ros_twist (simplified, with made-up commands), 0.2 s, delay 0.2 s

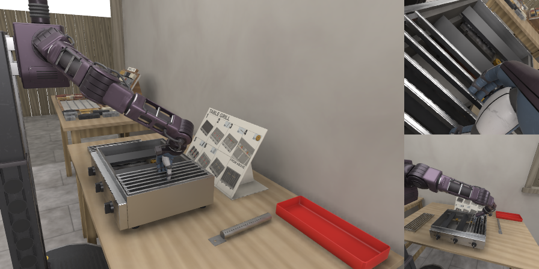R 346 -439 112, -1 0 -100, -4 100 0, 47, tips 13 10 104, 17 69 105, 3 69 105, -11 69 102, -23 65 92. Base. Camera 3 -1243 537, 49 81 -31, 86 -51 3

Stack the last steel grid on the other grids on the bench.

twist: {linear: {x: -0.003, y: 0.002, z: 0.021}, angular: {x: 0.00, y: 0.00, z: 0.00}}
gripper: {position: 0.032}
thumb: {thumb_x: 0.000, thumb_y: 0.000, thumb_z: 0.000}
index: {index_x: 0.000, index_y: 0.000, index_z: 0.000}
middle: {middle_x: 0.000, middle_y: 0.000, middle_z: 0.000}
ring: {ring_x: 0.000, ring_y: 0.000, ring_z: 0.000}
little: {little_x: 0.000, little_y: 0.000, little_z: 0.000}
cmd_vel: {linear: {x: 0.000, y: 0.000}, angular: {z: 0.00}}
